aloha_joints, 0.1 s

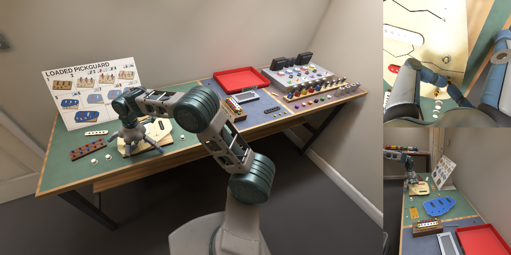R joints 30 -77 39 76 -5 59 -106, 528 292 23, 4 11 -99, -92 38 0, 6, tips 0 -12 127, 122 0 139, 0 13 127, -122 0 139. Torso joints 474. Base. Head -13 47. Camera 18 145 647, 67 -16 -73, -23 -97 0
[0.523, -1.345, 0.674, 1.322, -0.083, 1.037, -1.855, 0.04, 0.000, -0.012, 0.127, 0.122, 0.000, 0.139, 0.000, 0.013, 0.127, -0.122, 0.000, 0.139, 0.474, 0.000, 0.000, 0.000, -0.230, 0.813]

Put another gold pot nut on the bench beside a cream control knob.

[0.507, -1.330, 0.639, 1.309, -0.084, 1.084, -1.826, 0.00, 0.000, -0.009, 0.125, 0.122, 0.000, 0.139, 0.000, 0.009, 0.124, -0.122, 0.000, 0.139, 0.474, 0.000, 0.000, 0.000, -0.230, 0.813]
